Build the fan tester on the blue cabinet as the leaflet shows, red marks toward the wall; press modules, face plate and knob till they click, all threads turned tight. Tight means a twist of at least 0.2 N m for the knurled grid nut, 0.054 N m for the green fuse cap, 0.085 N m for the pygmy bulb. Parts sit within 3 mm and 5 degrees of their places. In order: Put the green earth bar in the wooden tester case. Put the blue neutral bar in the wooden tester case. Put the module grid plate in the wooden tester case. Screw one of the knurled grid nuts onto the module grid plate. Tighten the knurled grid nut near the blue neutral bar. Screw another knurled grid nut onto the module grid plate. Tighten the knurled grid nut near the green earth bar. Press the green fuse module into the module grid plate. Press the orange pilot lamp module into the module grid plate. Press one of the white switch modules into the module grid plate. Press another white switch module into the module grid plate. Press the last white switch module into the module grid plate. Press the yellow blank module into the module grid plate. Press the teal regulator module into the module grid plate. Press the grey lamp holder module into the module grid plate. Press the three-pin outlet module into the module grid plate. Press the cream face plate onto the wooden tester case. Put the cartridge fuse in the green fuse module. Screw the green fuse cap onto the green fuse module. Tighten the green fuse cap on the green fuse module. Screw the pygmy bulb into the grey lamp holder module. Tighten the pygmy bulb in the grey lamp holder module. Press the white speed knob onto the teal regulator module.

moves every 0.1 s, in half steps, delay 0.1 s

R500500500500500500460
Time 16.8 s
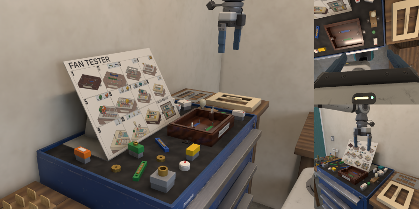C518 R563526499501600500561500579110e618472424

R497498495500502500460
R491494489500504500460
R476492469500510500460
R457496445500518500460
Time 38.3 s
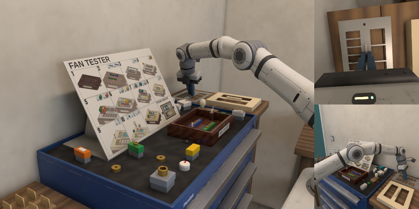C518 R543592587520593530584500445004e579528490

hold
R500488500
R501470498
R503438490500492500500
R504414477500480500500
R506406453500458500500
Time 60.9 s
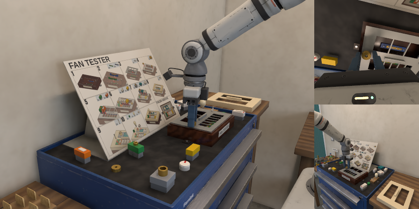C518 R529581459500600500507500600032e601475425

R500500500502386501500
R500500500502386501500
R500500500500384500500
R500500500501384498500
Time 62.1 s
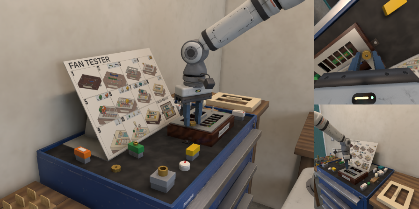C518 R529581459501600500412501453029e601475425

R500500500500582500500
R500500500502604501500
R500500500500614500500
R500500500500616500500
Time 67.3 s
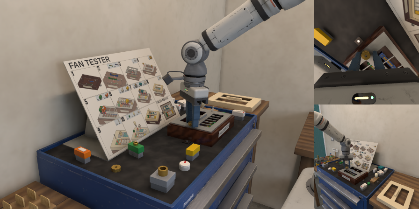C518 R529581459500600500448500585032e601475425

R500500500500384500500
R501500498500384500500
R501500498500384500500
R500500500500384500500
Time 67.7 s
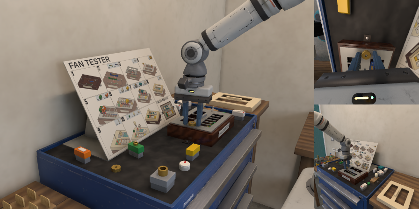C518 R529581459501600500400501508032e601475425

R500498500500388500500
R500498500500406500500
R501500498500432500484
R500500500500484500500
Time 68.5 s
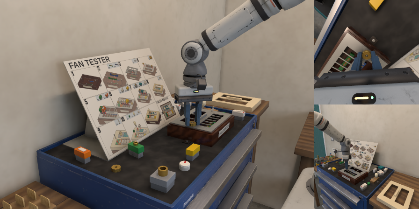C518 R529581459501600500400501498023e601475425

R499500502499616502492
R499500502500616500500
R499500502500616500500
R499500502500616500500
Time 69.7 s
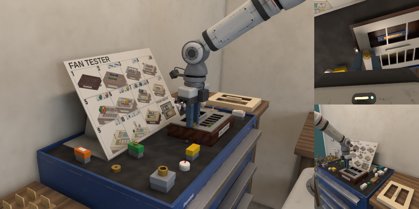C518 R529581459500600500580500560023e601475425

R500500506500616500500
R500500506500616500500
R500500506501616498500
R500500506501616498500
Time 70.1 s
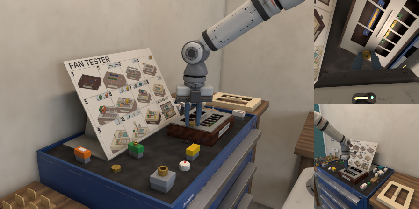C518 R529581459500600500598500481023e601475425

R502500504501616498500
R502500504501616498500
R502500504501616498500
R502500504501616498500
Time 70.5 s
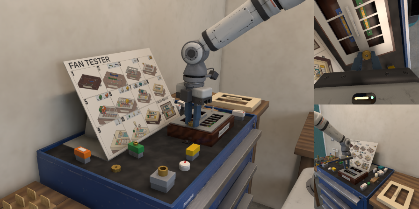C518 R529581459500600500551500414023e601475425

R503500503501612498500
R503500503501596498500
R503500503501572498500
R503500503500540500500
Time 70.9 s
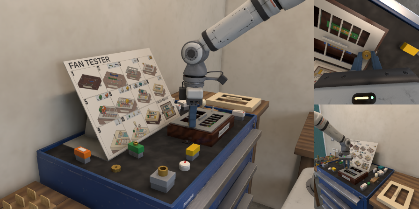C518 R529581459500600500481500402023e601475425

hold
hold
R502500501501474498510
R503500503501444498509
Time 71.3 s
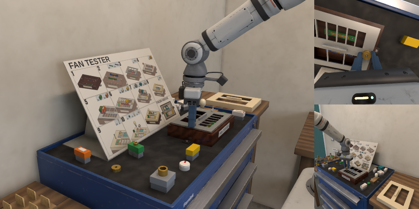C518 R529581459500600500484500401023e601475425

R503500503500414500500
R503500503500396500500
R500500500500386500500
R500500500501384498500
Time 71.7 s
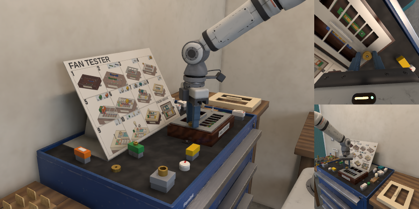C518 R529581459500600500552500414032e601475425

R500500500500384500500
R500498500500384500500
R500498500500384500500
R500500500500384500500
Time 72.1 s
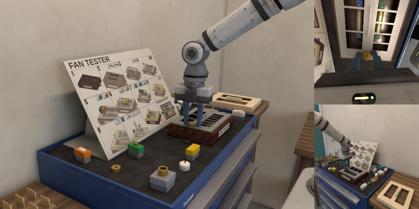C518 R529581459500600501598500482032e601475425

R500500500500384500500
R500500500500384500500
R500500500500384500500
R500500500500384500500
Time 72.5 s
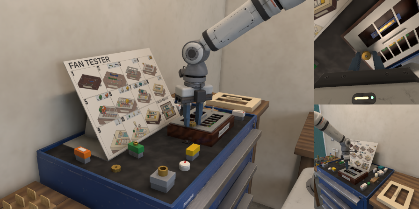C518 R529581459500600500579500561032e601475425

R499500502500384500500
R500500500500384500500
R500500500501384498500
R500500500501384498500
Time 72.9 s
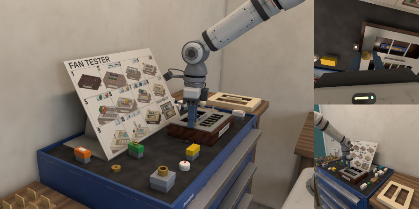C518 R529581459500600500507500600032e601475425

R500498500500386500500
R500500500500386500500
R500500500500384500500
R501500498500384500500
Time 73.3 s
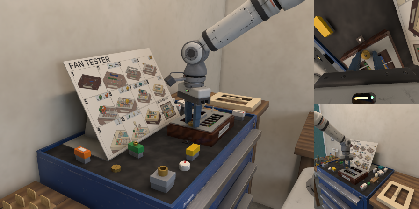C518 R529581459501600500431500572032e601475425

R500498500500384500500
R500498500500384500500
R500500500500384500500
R501500498500388500500
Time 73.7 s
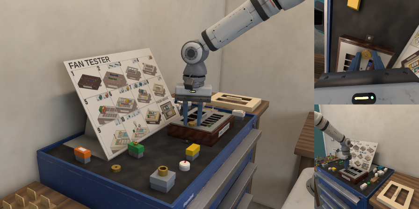C518 R529581459501600500400501497032e601475425

R501500498500406500500
R500500500500432500485
R500500500500486500500
R500500500500538500500
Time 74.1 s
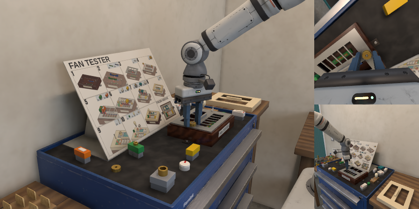C518 R529581459501600500412501453030e601475425

R500500500500580500500
R500500500500606500500
R500500500500616500500
R499500502500618500500
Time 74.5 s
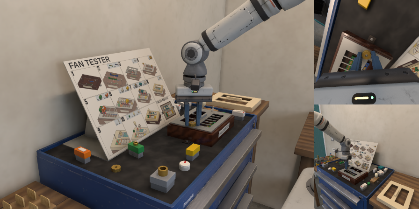C518 R529581459501600500402501520024e601475425

R499500502500618500490
R499500502500616500500
R499500502500616500500
R497500503500618500500
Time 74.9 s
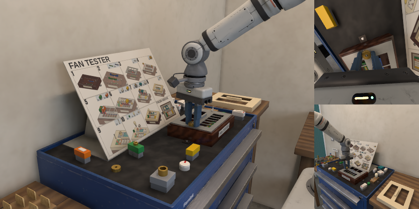C518 R529581459501600500450500586024e601475425

R497500503500618500500
R497500503500616500500
R497500503500616500500
R498500506502618501500
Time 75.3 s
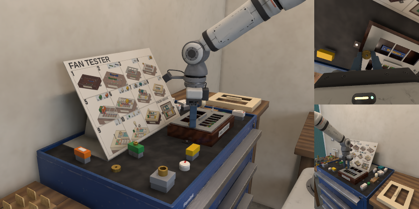C518 R529581459500600500541500591024e601475425

R498500506502618501500
R498500506502618501500
R499500507500616500500
R499500507500616500500
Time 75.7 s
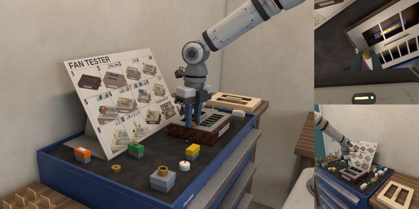C518 R529582459500600500592500539024e601475425

R500500506503618500500
R500500506503616500500
R502500507501602498500
R502500507501588498500
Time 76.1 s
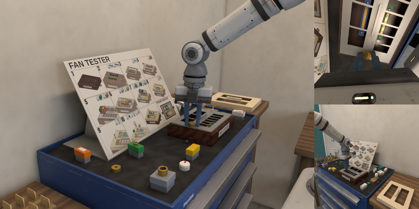C518 R529582459500600500592500461024e601475425

R502500507501578498500
R502500504502570501500
R500500500502560501500
R497500500500548500500
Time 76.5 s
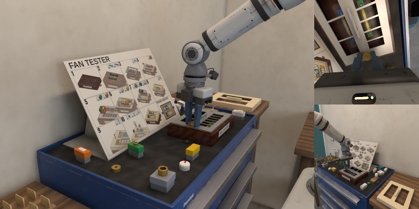C518 R529582459500600500561500421023e601475425

R499500502500528500500
hold
hold
R499500502500520500500
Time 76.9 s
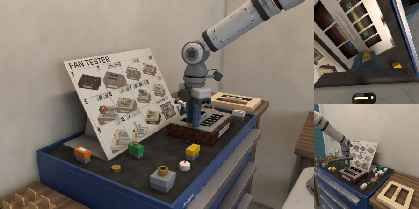C518 R529582459501600500552500414023e601475425

R499500502500540500500
R497500500500546500500
R496500502502540501500
R497500503502526501500
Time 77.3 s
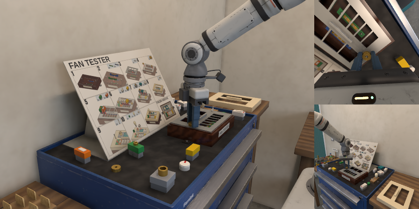C518 R529582459501600500527500404023e601475425

hold
hold
R499500502500504500510
R499500502500504500508
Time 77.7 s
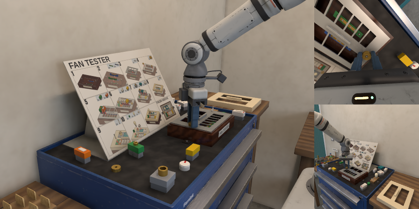C518 R529582459501600500523500403024e601475425

hold
hold
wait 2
R500488500
R498472499500496500505
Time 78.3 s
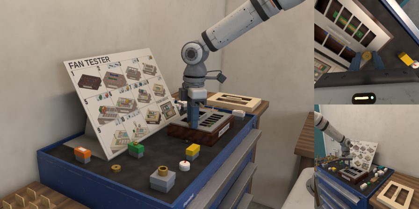C518 R529582459501600500521500402031e601475425

R488452490500486500500
R474440475500470500500
R451454456500446500500
R433476440500426500500
